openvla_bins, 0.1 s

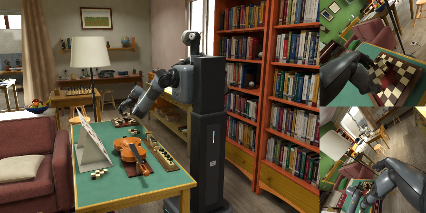R 143 -345 2151, -79 46 -41, -42 9 90, 96, tips 17 -13 122, 29 106 123, 6 107 125, -18 107 121. L -283 54 2107, 3 97 24, 100 -2 -3, 57, tips 17 -8 124, 27 -82 125, 6 -82 125, -14 -42 57. Camera 661, -2 -97 -25

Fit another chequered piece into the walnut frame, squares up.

128 128 128 128 128 128 255 128 128 128 128 128 128 128 128 128 128 128 128 130 129 136 128 109 123 112 128 128 128 128 128 128 128 128 128 128 128 128
